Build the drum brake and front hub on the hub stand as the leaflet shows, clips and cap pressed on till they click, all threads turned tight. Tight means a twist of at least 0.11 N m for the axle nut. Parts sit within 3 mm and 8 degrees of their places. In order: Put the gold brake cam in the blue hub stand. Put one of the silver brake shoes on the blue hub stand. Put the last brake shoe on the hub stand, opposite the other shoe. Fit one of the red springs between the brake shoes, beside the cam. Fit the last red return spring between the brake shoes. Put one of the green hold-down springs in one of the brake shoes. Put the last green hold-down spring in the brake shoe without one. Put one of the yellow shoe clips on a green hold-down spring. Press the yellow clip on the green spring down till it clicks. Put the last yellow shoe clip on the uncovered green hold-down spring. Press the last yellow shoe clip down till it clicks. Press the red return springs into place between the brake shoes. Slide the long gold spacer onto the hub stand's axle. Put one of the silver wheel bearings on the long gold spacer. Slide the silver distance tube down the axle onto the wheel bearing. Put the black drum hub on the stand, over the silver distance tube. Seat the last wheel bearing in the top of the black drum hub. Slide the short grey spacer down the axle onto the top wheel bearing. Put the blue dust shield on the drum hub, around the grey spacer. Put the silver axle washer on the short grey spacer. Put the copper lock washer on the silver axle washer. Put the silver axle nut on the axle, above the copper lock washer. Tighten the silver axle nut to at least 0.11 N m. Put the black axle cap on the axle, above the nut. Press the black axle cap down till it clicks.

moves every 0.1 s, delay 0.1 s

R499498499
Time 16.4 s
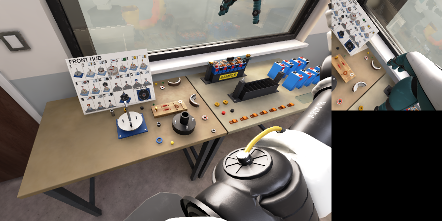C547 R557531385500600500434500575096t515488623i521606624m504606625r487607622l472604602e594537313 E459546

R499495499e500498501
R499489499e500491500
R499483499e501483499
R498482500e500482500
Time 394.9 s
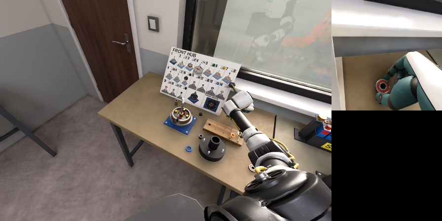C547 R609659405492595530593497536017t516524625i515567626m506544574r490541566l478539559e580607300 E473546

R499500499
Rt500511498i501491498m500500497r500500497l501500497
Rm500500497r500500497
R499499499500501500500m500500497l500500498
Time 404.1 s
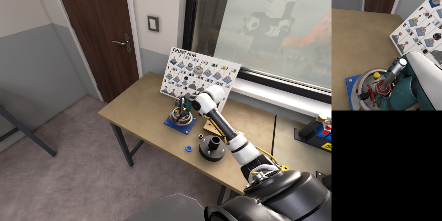C547 R521641384470595494471497596024t516520624i515574626m507544572r490541563l479540557e575616292 E473546

Rr500500502l500500502
Rt499500500m500500501
hold
R500497499r500499501l500499501
R504491500
R508485502t500504500i499495500r500499501
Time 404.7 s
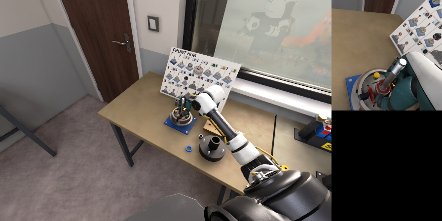C547 R521641384470595494471497596024t515520624i515574626m506543574r490541565l478540559e575616292 E473546

R511484507500499500500l501500500
R511487514500498499500t500504501i500495500
R506495527501497498500t500501500i500498499
R500503539501497497500t500506499i501491498r500500499l500500499
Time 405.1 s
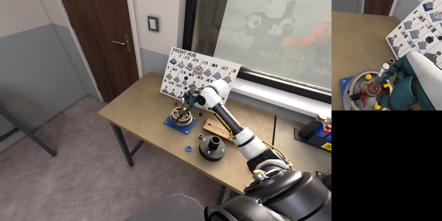C547 R526635389471595493469497595018t515524625i515569626m506543574r490540566l479539560e576611299 E473546

R492509545500498496500t500501500i500499500r500500501l500499500
R488511545500498496500t501507499i501494499m500500499r500500499l500500499
R486514542501498496500t501513497i501488497m500500497r500500497l500500497
R487515538501499496500t500499500i500502500m500500501r500500501l500500501
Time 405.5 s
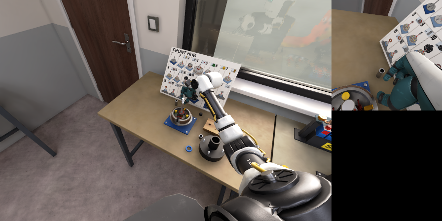C547 R524639405475596492465499594013t515527624i516565625m506543574r490540566l479539559e559611309 E473546

R489515528501499496500r500500501l500500501
R492513517502499496500i499509502r500500502
R496508507
R498501501
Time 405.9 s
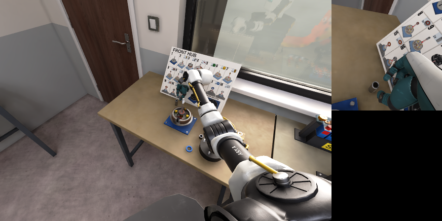C547 R520646417480598492463500593013t515527624i516566625m506543574r490540566l478539559e544604319 E473546

hold
hold
hold
hold
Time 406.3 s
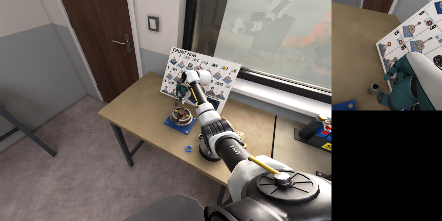C547 R520647418480598493463500593014t515526624i515567625m506543575r490540566l478539559e543604320 E473546

R500498498
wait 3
R495502495
R491506493
R491509494
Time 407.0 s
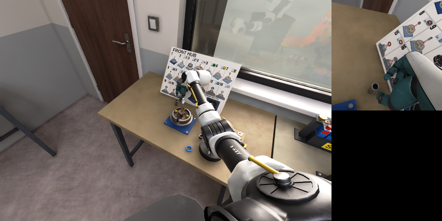C547 R519647418480598493463500593014t515526624i515567625m506543575r490540566l478539559e543604319 E473546

R496507497500500500500
R499507498
R499506499
R499503499
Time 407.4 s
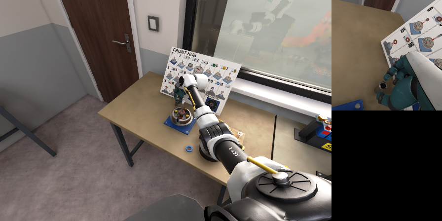C547 R517651417480598492463500593014t515526624i515567625m506543575r490540566l478539559e542606318 E473546

hold
hold
R500498498t500504500i500496500
hold
Rt500504500i500496500
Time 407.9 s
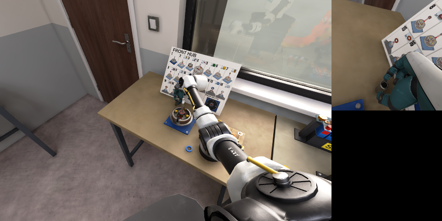C547 R517653417480598492463500593013t515527624i515567625m506543575r490540566l478539559e541606318 E473546

Rt500504500i500496500
Ri500496500
Rt500503500i500495500
Rt500501500i500498500
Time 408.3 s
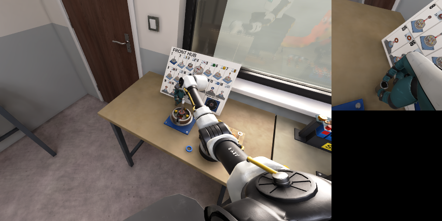C547 R517653417480598492463500593006t515531624i515562626m506543575r490540566l478539559e541606318 E473546

Rt500503499i500496499m500500497r500501498l501500499
Rr500500497l501500498
Rt500506499i501495499m500500497r500500497l501500497
Rm500500497r500500497
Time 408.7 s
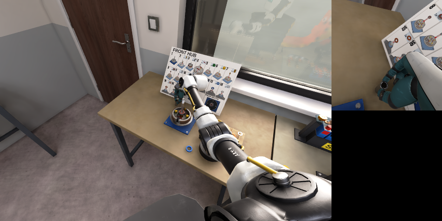C547 R517653417480598492463500593006t515531624i515561626m506544572r490540564l479539558e541606318 E473546

Rm500500497l500501498
Rr500501498
R499496498
R500487495
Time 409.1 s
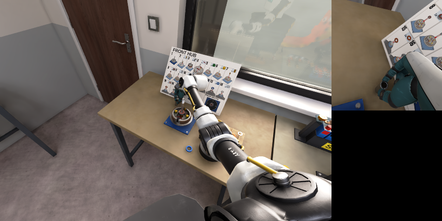C547 R517653417480598492463500593005t515532625i516561626m506544569r490541561l479540555e541606318 E473546

R501476491
R502463482500501500500
R503454475
R504448471500501500500
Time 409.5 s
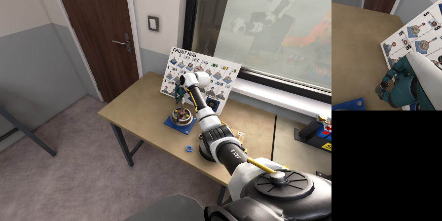C547 R518642412480598493464500593005t515532625i516561626m506544569r490541561l479540555e548610314 E473546

R504447471500502500500
R503448470
R503449469499501500500
R503452466498501500500
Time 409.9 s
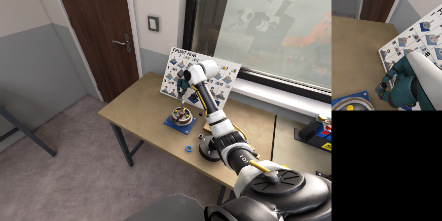C547 R519623402480598494466499594005t515532625i516561626m506544569r490541561l479540555e556610311 E473546

R504456463499502500500
R504472465
R504487470499501500500t502504499m500500499
R501496482
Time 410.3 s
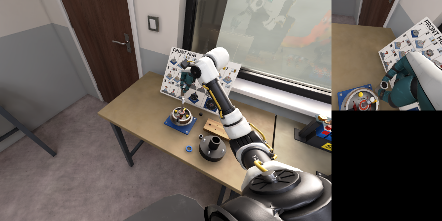C547 R521607388481598495469499595005t515532624i516561626m506544569r490541561l479540555e569607309 E473546

hold
hold
hold
hold
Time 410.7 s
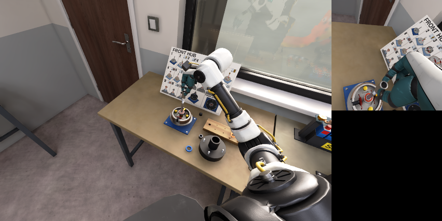C547 R521607383481598494469500595005t516532625i516561626m506544568r490541561l479540555e573606307 E473546

R500502499500500501500
R500505499
R500506499
R498505499
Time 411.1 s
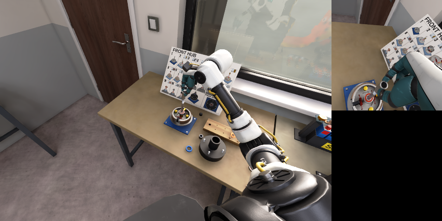C547 R522608383480598493469500595005t516532625i516561626m506544568r490541561l479540555e574606306 E473546

hold
hold
R500498499
R500498499
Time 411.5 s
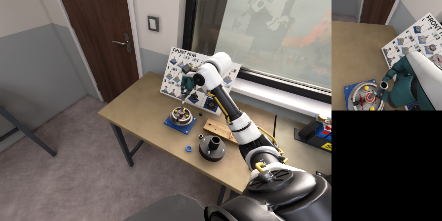C547 R521610383480598493469500595005t516532625i516561626m506544568r490541561l479540555e574607306 E473546

R500500499
R499509499
R499520499
R499528499
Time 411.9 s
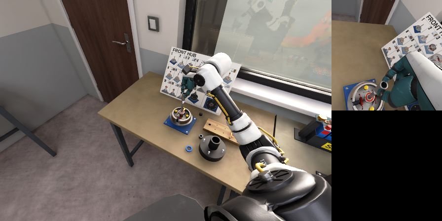C547 R522613384480598493469500595005t516532625i516561626m506544568r490541561l479540555e574608304 E473546

R499532499
R499532499
R499530499
R499522499
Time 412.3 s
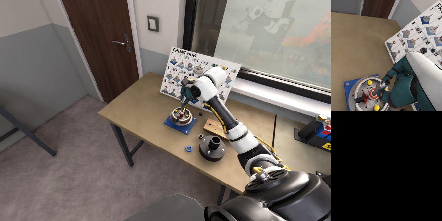C547 R522625384480598493469500595005t516532625i516561626m506544568r490541561l479540555e573613299 E473546

R499514499
hold
R499501498
hold
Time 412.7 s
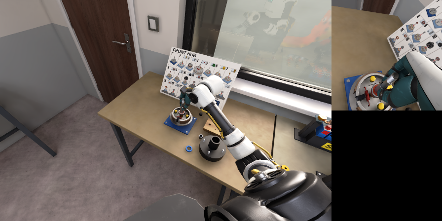C547 R521632384480598493469500595006t516532625i516561626m506544568r490541561l479540555e572615296 E473546

Rt500505498
Rt499504499i500496499
Rt500501500i500499500
Rt501499500i500501500
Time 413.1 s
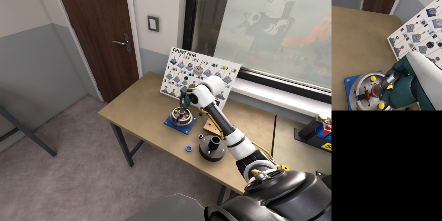C547 R522632383480598493469500595005t515532624i516561626m506544568r490541561l479540555e572615296 E473546

Rt501497500i500503500
Rt501495500i500505500
Rt500494500i500507499m500500502r500500502l500500502
Rt499497500i499505499r500499503
Ri499502500m500501503
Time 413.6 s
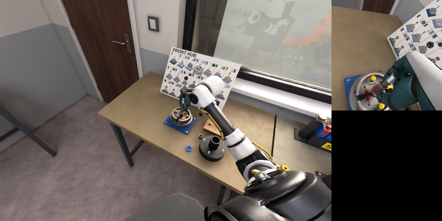C547 R522632383480598493469500595014t516526625i516567626m506544569r490541562l479540556e572615296 E473546

Rt499501500m500500502r500500502l500500502
Ri500499500m500500502r500500502
Rm500500502
Rm500500502l500499501
Rm500500502
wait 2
R499498500
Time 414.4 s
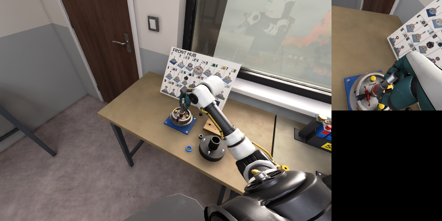C547 R522632383480598493469500595014t515526624i515568625m507544574r490540565l478539559e572615296 E473546

hold
hold
hold
R502492500
R505486501
